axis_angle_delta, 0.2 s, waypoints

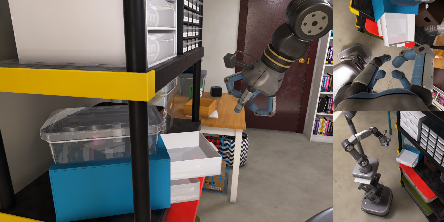R 270 180 305, 52 11 -85, 36 -93 10, 7, tips 0 0 123, 19 0 91, 0 20 91, -19 0 91. Camera -135 607 477, 83 -48 -30, -50 -87 -1

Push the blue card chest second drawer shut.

position: 2.2 -3.4 -2.3; rotation: 0.83 0.41 -0.38 9.3; gripper: 0.6; thumb: 0.0 0.0 0.0; index: 0.0 0.0 0.0; middle: 0.0 0.0 0.0; ring: 0.0 0.0 0.0
